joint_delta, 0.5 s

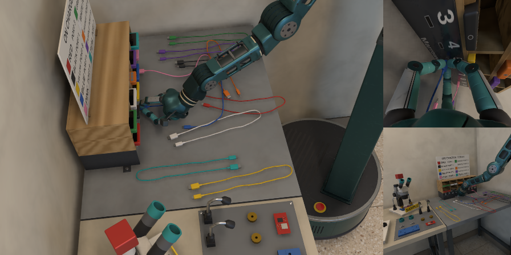R joints -54 29 43 -5 -30 69, 514 435 45, 91 20 -37, 41 -56 71, 9, tips 0 -12 149, 7 4 152, -16 9 156. Torso joints 704. Base. Camera -121 1105 1058, 35 -51 -78, -86 -50 -6

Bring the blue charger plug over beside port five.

R510502503551509466491t500506497i500500500m512492494 B500500500
